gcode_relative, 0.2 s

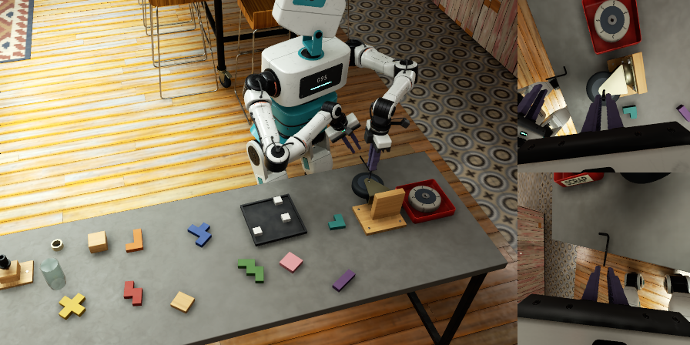R 305 83 912, 14 48 -87, -25 -83 -50, 17. L 506 -26 1032, 1 0 -100, 92 -38 1, 12. Base. Camera 1441 -1108 2342, -60 38 -70, 54 84 0

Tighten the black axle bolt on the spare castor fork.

T1 G91 G1 X0.6 Y0.2 Z-3.0 A-0.1 B0.1 C0.0 S11.0
T2 G91 G1 X0.0 Y0.0 Z0.0 A0.0 B0.0 C0.0 S7.1
